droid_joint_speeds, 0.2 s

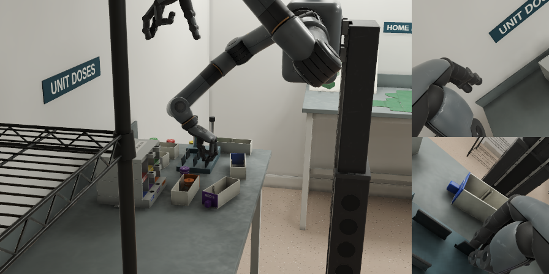R joints 55 28 -88 56 -79 83 35, 410 -84 50, 1 0 -100, -100 1 -1, 1, tips 17 38 124, 24 55 125, 6 55 125, -13 40 67. L joints -25 77 68 122 93 -98 16, 375 487 589, 0 0 -100, -100 0 0, 96, tips 17 13 122, 29 -106 123, 6 -107 125, -13 -40 67. Torso joints 884. Base. Camera 8 1807 771, 20 -93 -31, -98 -21 0

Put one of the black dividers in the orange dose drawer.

[0.05, 0.09, 0.02, 0.17, 0.02, 0.04, 0.09, 1.00, -0.001, 0.000, -0.003, 0.004, 0.006, -0.003, 0.000, 0.007, -0.003, 0.000, 0.000, 0.000, 0.00, 0.00, 0.00, 0.00, 0.00, 0.00, 0.00, 0.00, 0.000, 0.000, 0.000, 0.000, 0.000, 0.000, 0.000, 0.000, 0.000, 0.000, 0.000, 0.000, 0.000, 0.000, 0.000, 0.00]
